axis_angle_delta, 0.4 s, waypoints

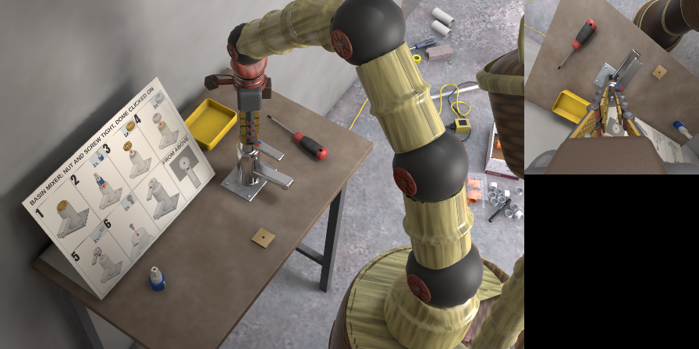R 484 -356 181, 0 0 -100, -31 95 0, 14. Base. Camera 171 661 1493, 16 -56 -81, -96 -27 0

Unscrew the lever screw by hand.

position: -0.1 0.2 0.0; rotation: 0.00 0.00 -1.00 26.3; gripper: 0.7
base: 0.0 -0.1 0.0
